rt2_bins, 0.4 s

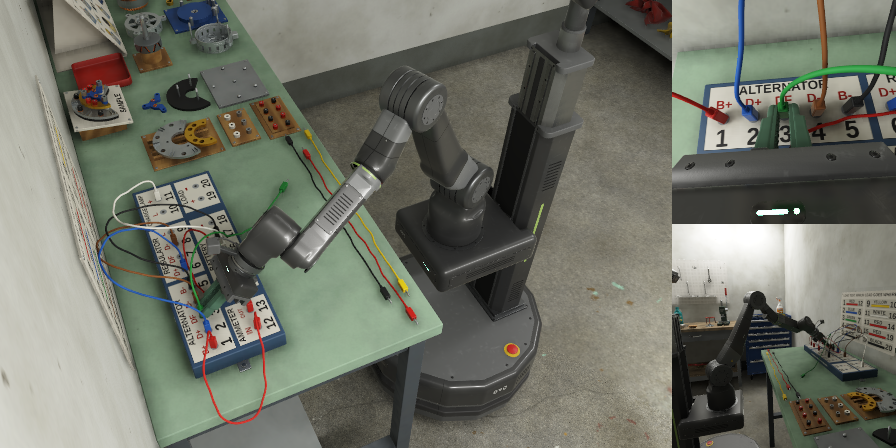R 756 147 62, 72 0 -70, 0 -100 0, 11. Base. Camera 826 958 1146, -27 -62 -74, -91 42 -1

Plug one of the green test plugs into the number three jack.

0 127 128 133 128 125 129 195 128 128 128
